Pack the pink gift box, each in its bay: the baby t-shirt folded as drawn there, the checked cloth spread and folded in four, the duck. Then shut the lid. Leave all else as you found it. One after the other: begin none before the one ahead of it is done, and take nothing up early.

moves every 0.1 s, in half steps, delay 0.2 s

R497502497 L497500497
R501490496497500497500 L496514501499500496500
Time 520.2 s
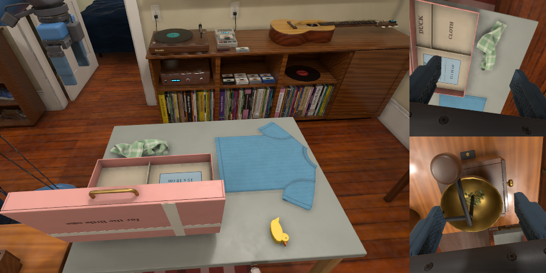C542 R345612293501600499492501600094e284579338 L413566392500600500492500600094e342533418

R506474492493500490500 L494532508498500492500
R510462491488502487500 L489546513497500490500
R510456491487502483500 L486548516497500488500
R510456491486502481500 L485546519496500487500
R512460490484502482500 L481542522497500488500
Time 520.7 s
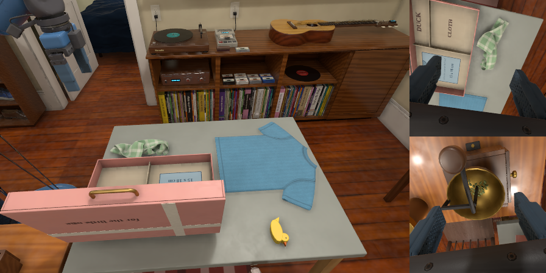C542 R347605292509599492493508599094e283580339 L412574395506600498492503600094e338540420

R514470492485502483500 L474540524499500490500
R515480494487502483500 L467536530500500494500
R517488508494502485500 L462532536501500496500
R518494526502500491500 L457530539501500496500
R518498549507498496500 L449530541501500496500
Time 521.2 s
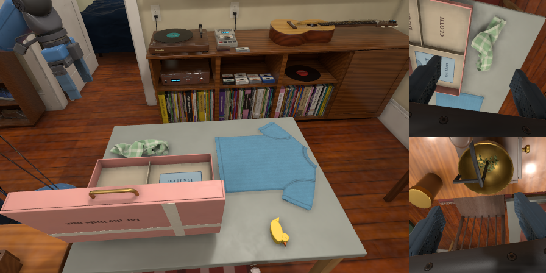C542 R351596292525595479498522598094e279580343 L406584403515599496492505600094e327555427

R517500568509496495500 L443528543501500496500
R517500582509496493500 L442526543
R513502592509498495500 L440524544501500498500
R509502591509498495500 L439526542501500496500
R503502584509498495500 L442528537501500498500
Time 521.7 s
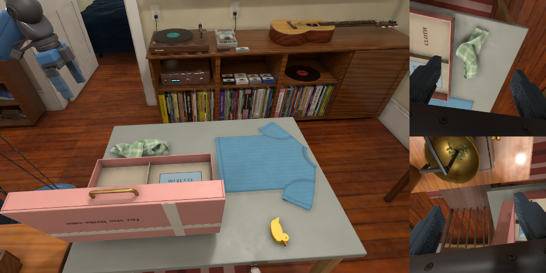C542 R356594310531594485497516599094e275580345 L391591415519598496493506600094e312568435

R497504578508498500500 L443528535
R493508571506498507500 L441528533503500503500
R492516567507498509500 L440528531
R491520565507498510500 L442526531503500503500
R489524563507496510500 L442526529504500505500
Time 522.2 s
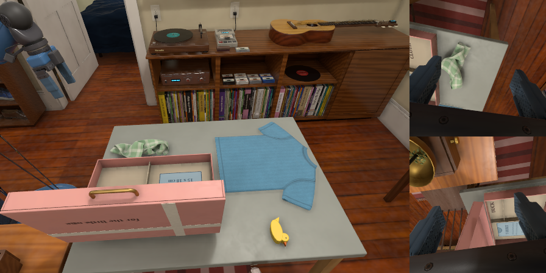C542 R356595333530595492496510599094e268579345 L375598426520598497493505600094e295576443

R490526561507498509500 L443524526504498505500
R491530557507498509500 L443524526503498503500
R492530554505498509500 L444522524503500503500
R492530552505498509500 L447520519503500503500
R491532550507498509500 L451520518
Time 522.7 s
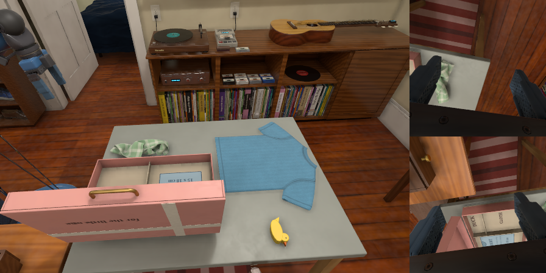C542 R354602351521598497493505600094e267579343 L360605435517599499492502600094e279579448

R494532545506498507500 L453520517503500503500
R493530541504498505500 L454518515
R495520528504500505500 L467512507
R498510509
hold
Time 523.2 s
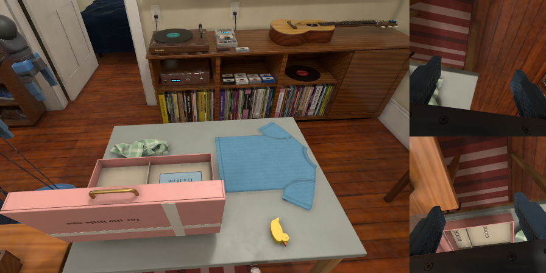C542 R352609365514599500492501600094e269579341 L347610441515599501492500600094e265580452

hold
L499502496
hold
hold
R498504492 L496502493
hold
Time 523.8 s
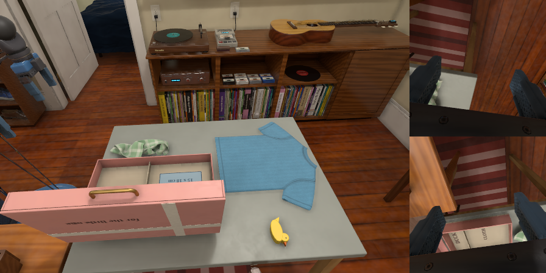C542 R353610366514599501492500600094e269579341 L347610441514599501492500600094e263580452

hold
R498502494
hold
hold
B501502500
B504507500
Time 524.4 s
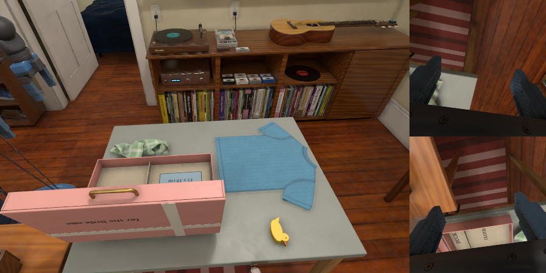C542 R352610365514599501492500600094e269579341 L346610440514599501492500600094e263580452

B507514500
B510520500
B513526500
B516531500
B518536500
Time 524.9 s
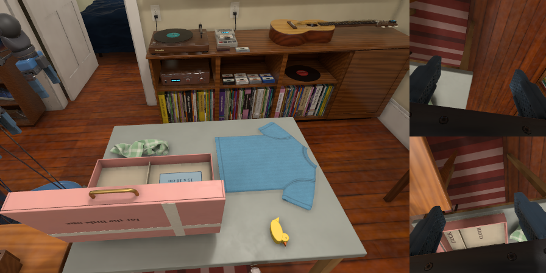C542 R355610372514599501492500600094e271579346 L349610447515599501492500600094e265580458

B520540500
B522545499
B524549499
B526553500
B527556501
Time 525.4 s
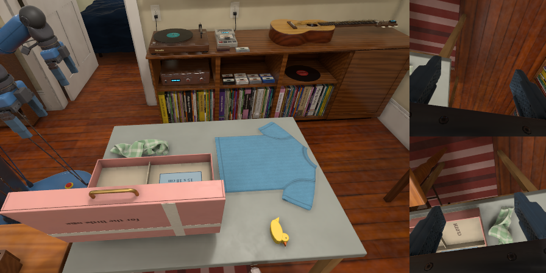C542 R364610394514599501493500600094e280579368 L358610470515599501492500600094e274580479

B529558500
B531561499
B534563499
B534564499
B532564500
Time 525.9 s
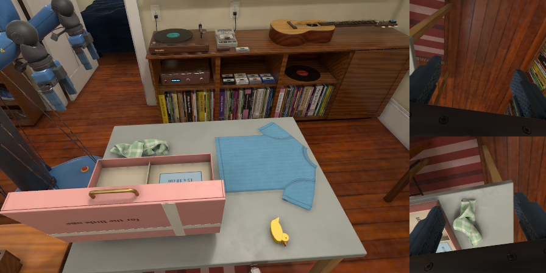C542 R377610428514599501493500600094e297580401 L371610503515599501492500600094e291580511

L489498497500500500500 B531564500
B531561499
L496500509 B530561498
B530561500
B529559501
